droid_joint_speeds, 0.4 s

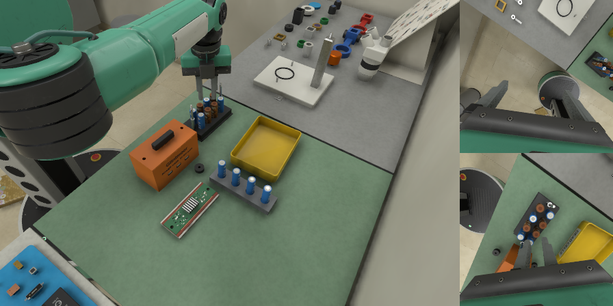R joints 101 11 -100 95 -80 81 -26, 532 52 119, 0 0 -100, 95 32 -1, 22. L joints 120 70 -94 110 108 -109 42, 479 403 305, 0 0 -100, 0 -100 0, 110. Torso joints 533. Camera 686 -494 582, -10 62 -78, 98 19 3

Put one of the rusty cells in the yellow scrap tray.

[-0.08, -0.01, -0.06, 0.00, -0.09, -0.07, 0.02, 0.80, 0.00, 0.00, 0.00, 0.00, 0.00, 0.00, 0.00, 0.00, 0.000]
